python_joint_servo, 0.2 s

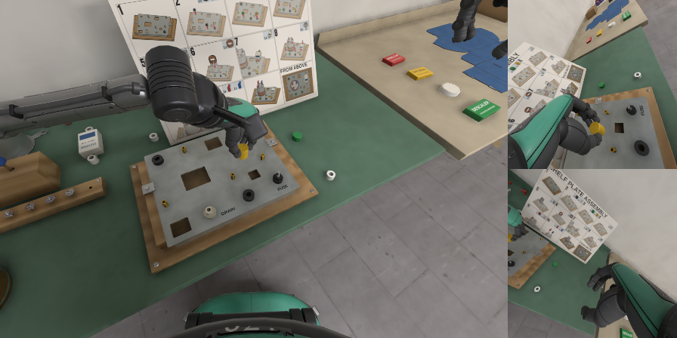R joints 71 81 -27 116 92 -90 14, 436 -324 339, -1 -3 -100, 94 34 -2, 36, tips 15 21 125, 24 72 125, 7 72 125, -10 40 66, -21 39 59. L joints 85 43 -81 125 55 -70 49, 434 8 131, 0 0 -100, -81 58 0, 16, tips 14 -29 124, 24 -60 126, 6 -60 125, -10 -43 56, -22 -42 51. Torso joints 231. Base. Head -2 47. Camera 138 -3 471, 57 -2 -82, -4 -100 1
right.servo_j([1.246, 1.407, -0.471, 2.029, 1.613, -1.577, 0.237])
right.gripper.move(0.036)
right.move_thumb(0.015, 0.021, 0.125)
right.move_index(0.024, 0.072, 0.125)
right.move_middle(0.007, 0.072, 0.125)
right.move_ring(-0.010, 0.040, 0.066)
right.move_little(-0.021, 0.039, 0.059)
left.servo_j([1.480, 0.752, -1.414, 2.187, 0.957, -1.219, 0.858])
left.gripper.move(0.016)
left.move_thumb(0.014, -0.029, 0.124)
left.move_index(0.024, -0.060, 0.126)
left.move_middle(0.006, -0.060, 0.125)
left.move_ring(-0.010, -0.043, 0.056)
left.move_little(-0.022, -0.042, 0.051)
torso.move(0.231)
base.move(0.000, 0.000, 0.000)
head.move(-0.036, 0.818)

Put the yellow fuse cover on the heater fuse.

left.servo_j([1.481, 0.588, -1.444, 2.153, 0.886, -1.288, 0.974])
left.gripper.move(0.001)
left.move_thumb(0.017, -0.043, 0.120)
left.move_index(0.022, -0.049, 0.123)
left.move_middle(0.006, -0.056, 0.123)
left.move_little(-0.021, -0.041, 0.052)
